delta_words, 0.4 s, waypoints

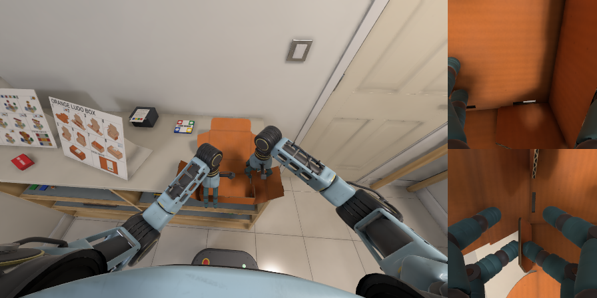R 142 579 324, 0 100 0, -100 0 7, 38, tips 18 -27 131, 19 27 131, -19 7 126, -19 -8 127. L -50 623 260, -1 99 -15, -5 -15 -99, 112, tips 19 66 131, 19 -66 130, -19 -66 131, -19 66 131. Base. Head 4 52. Camera 1447, 0 79 62, 100 0 0

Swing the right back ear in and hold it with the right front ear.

R left 20 down 17 near 37 open 1t500500500i500501500m500488493r500511494 L left 1 down 7 near 2 tipnear 2 close 10t501498501i500503502m500500500r500498501 B500500500
